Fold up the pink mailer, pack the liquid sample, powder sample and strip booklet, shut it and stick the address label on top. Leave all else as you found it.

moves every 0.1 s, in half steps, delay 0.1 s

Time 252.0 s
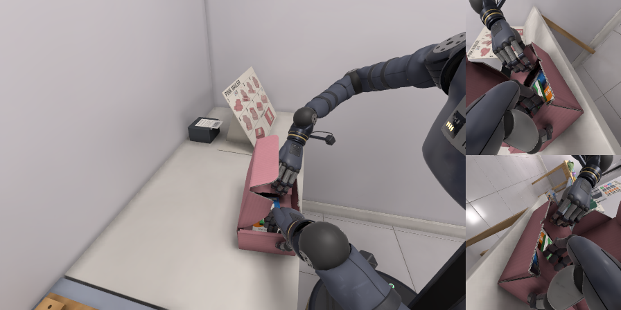C534 R534620385461592494481486403062t515514624i519593624m502589623r487579622l473581609e612565463 L523620334466592518479511403020t515465621i520429625m503431625r487436622l473434609e573600241

R492550523 L484544485
R492550523
R492550523 L484544485
hold
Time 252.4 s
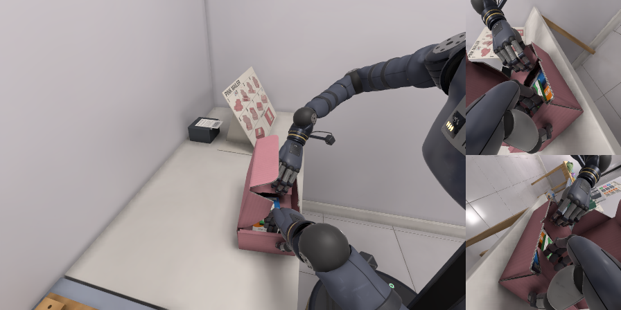C534 R534620385461592494481486403062t515516624i519595624m502591623r487579622l473581609e612565463 L523620334466592518479512403020t515464621i520428625m503430625r487436622l473434609e573600240

R492548521 L486542487
R493546519
L486540489
R491544519 L486538489
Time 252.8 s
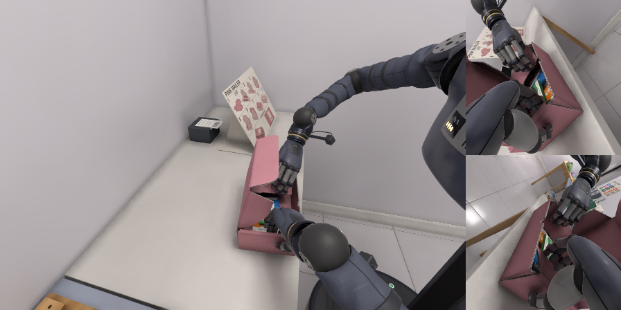C534 R534620385461592494481486403062t515516624i519595624m502591623r487579622l473581609e612565463 L523620334466592518479511403020t515464621i520428625m503430625r487436622l473434609e573600240

hold
R493542519 L486536487
hold
R493540519 L486534487
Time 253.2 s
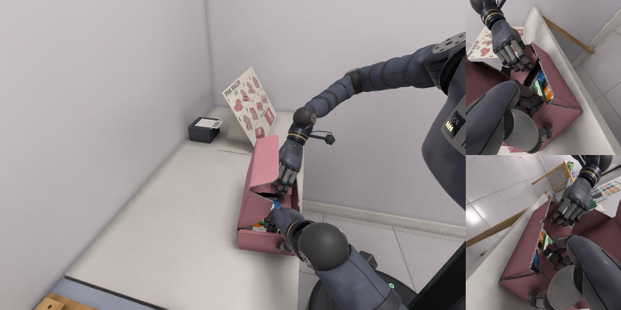C534 R534620385461592494481486403062t515516624i519595624m502591623r487579622l473581609e612565463 L523620334466592518479511403020t515464621i520428625m503430625r487435622l473434609e573600240

hold
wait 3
R496514513507502495500 L493520493494500497500t502486495i500518496
R501486508502500500500 L498508498498500500500t502492497i500515497m501508498r501504499
R504464511500500500500 L500506498500500500500t501496499i500512498m501506498r500503499
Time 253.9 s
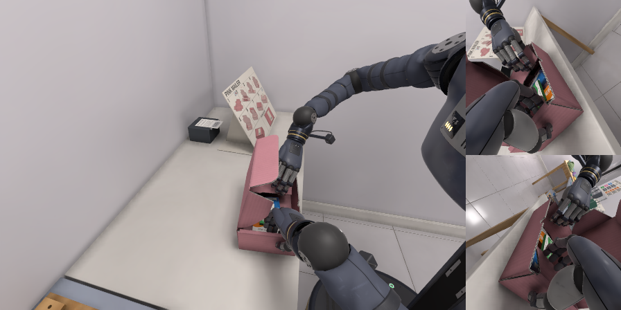C534 R534619386461592494481486403060t515516624i520593624m503589625r487579622l473581609e614564464 L523620334467593518478512403020t515465621i520428625m503430625r487436622l473434609e574600240

R511448508503500496500t500504500i500490501m501493500r500499500l500498500 Lt500498500i500509499m501504499r500501499
R517444483510504490500t500508499i500490500m500495499r500498500 Lt500499500i500507499m500502500r500499500
R519452461513510482500t500509499i500492500m500495500r500497500l500497500 L498508498t500499500i500505500m500500501r501500500
R512470457507520485500i500495500m500495500r500495500l500496500 Li500504499
